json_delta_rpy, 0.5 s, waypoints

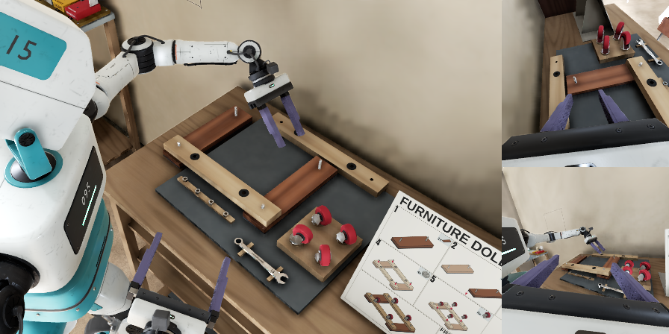R 353 -68 255, 15 99 -7, 94 -16 -29, 128. L 557 424 108, 46 -51 -73, -73 -68 1, 63. Base. Camera 485 -612 1076, -2 69 -73, 100 4 1

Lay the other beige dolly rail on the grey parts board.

{"left": {"position": {"x": 38.5, "y": 88.4, "z": -14.4}, "rotation": {"roll": 0.8, "pitch": 0.2, "yaw": 5.9}}}
